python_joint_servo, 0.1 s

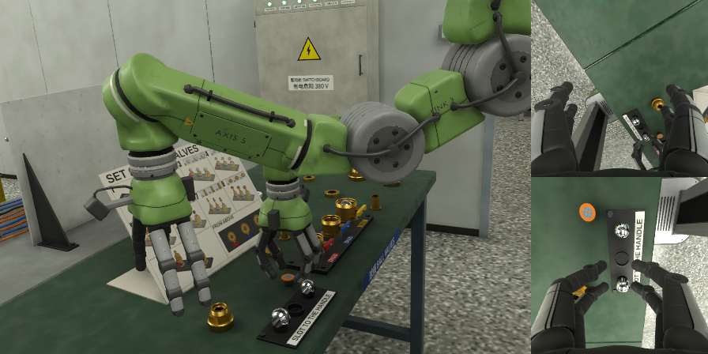R joints -50 5 35 57 138 121 8, 378 151 94, 0 -1 -100, -100 0 0, 34, tips 19 -25 146, 18 25 146, -18 25 147, -18 -25 146. L joints 35 -15 67 62 118 151 -128, 414 433 214, 0 0 -100, 86 -51 0, 126, tips 18 74 147, 18 -74 147, -18 -74 147, -18 74 147. Torso joints 847. Base. Camera -12 891 532, 48 -83 -29, -88 -48 -8
right.servo_j([-0.869, 0.094, 0.610, 0.999, 2.405, 2.120, 0.143])
right.gripper.move(0.034)
right.move_thumb(0.019, -0.025, 0.146)
right.move_index(0.018, 0.025, 0.146)
right.move_middle(-0.018, 0.025, 0.147)
right.move_ring(-0.018, -0.025, 0.146)
left.servo_j([0.615, -0.255, 1.166, 1.077, 2.056, 2.627, -2.234])
left.gripper.move(0.126)
left.move_thumb(0.018, 0.074, 0.147)
left.move_index(0.018, -0.074, 0.147)
left.move_middle(-0.018, -0.074, 0.147)
left.move_ring(-0.018, 0.074, 0.147)
torso.move(0.847)
base.move(0.000, 0.000, 0.000)

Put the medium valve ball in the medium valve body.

right.servo_j([-0.935, 0.255, 0.492, 0.895, 2.472, 2.014, 0.271])
right.move_middle(-0.018, 0.025, 0.146)
left.servo_j([0.615, -0.258, 1.169, 1.077, 2.055, 2.629, -2.235])
